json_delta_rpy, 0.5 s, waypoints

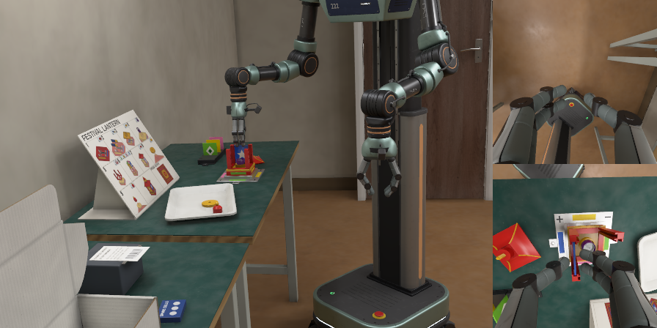R 415 -287 122, 6 4 -100, 74 66 7, 15, tips 0 -16 145, 12 15 146, -12 16 147. L 461 395 94, 1 0 -100, 68 -74 0, 26, tips 0 22 146, 12 -20 146, -12 -20 146. Base. Camera 1592 1356 583, -57 -78 -26, -80 60 -7

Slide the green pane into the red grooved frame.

{"right": {"position": {"x": -9.2, "y": -71.8, "z": 16.8}, "rotation": {"roll": -0.9, "pitch": 0.9, "yaw": 0.0}, "thumb": {"thumb_x": 0.0, "thumb_y": -0.1, "thumb_z": 0.0}, "index": {"index_x": 0.0, "index_y": 0.1, "index_z": 0.0}, "middle": {"middle_x": 0.0, "middle_y": 0.1, "middle_z": 0.0}}, "left": {"position": {"x": -0.1, "y": 0.2, "z": -0.1}, "grip": 0.21, "thumb": {"thumb_x": 0.0, "thumb_y": 0.2, "thumb_z": 0.1}, "index": {"index_x": 0.0, "index_y": -0.3, "index_z": 0.1}, "middle": {"middle_x": 0.0, "middle_y": -0.3, "middle_z": 0.1}}, "base": {"forward": -0.1, "left": 0.0, "turn_left": 0.0}}
